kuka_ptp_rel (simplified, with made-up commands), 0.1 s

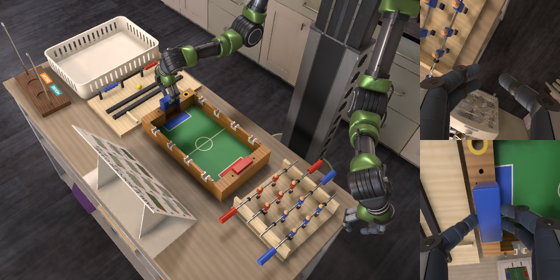R joints 7 15 84 -37 -94 -101, 556 -336 993, -2 4 -100, 0 100 4, 27, tips 0 -23 145, 12 21 146, -12 22 146. L joints 28 28 78 -36 -103 -104, 537 524 1071, -1 -10 -100, -41 91 -9, 23, tips 0 21 145, 12 -20 147, -12 -20 147. Torso joints 814. Base. Camera 1171 553 2056, -43 -45 -78, -73 68 1

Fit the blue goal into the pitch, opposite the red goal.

R: PTP_REL {A1 -0.01, A2 -0.01, A3 -0.44, A4 0.01, A5 0.35, A6 0.28}
R: GRIP(12.6)
L: GRIP(23.7)
